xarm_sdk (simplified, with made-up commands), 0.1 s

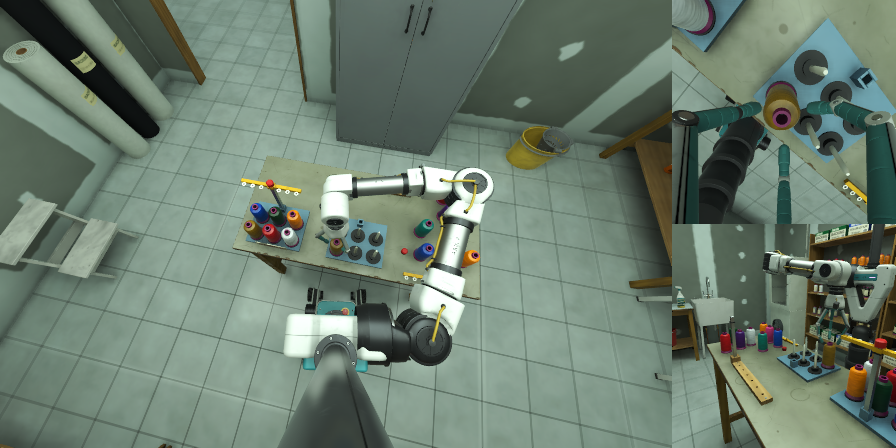R 346 3 147, 0 -3 -100, 10 -99 3, 64, tips 0 -38 200, 33 19 199, -33 19 199. Base. Camera 77 -2 1032, 36 1 -93, 3 -100 0
arm.set_servo_cartesian([346.4, 3.2, 146.7, 178.4, 0.1, 5.5])
arm.set_gripper_position(310)
arm.move_thumb(0.0, -38.4, 199.7)
arm.move_index(33.2, 19.1, 199.0)
arm.move_middle(-33.0, 19.3, 199.2)
base.move(0.0, 0.0, 0.0)

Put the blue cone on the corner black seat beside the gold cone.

arm.set_servo_cartesian([344.3, -43.3, 161.8, 178.7, 0.1, 5.6])
arm.set_gripper_position(319)
arm.move_thumb(0.0, -39.4, 199.7)
arm.move_index(33.7, 19.5, 199.1)
arm.move_middle(-34.0, 19.3, 199.2)
base.move(0.0, 0.1, 0.0)
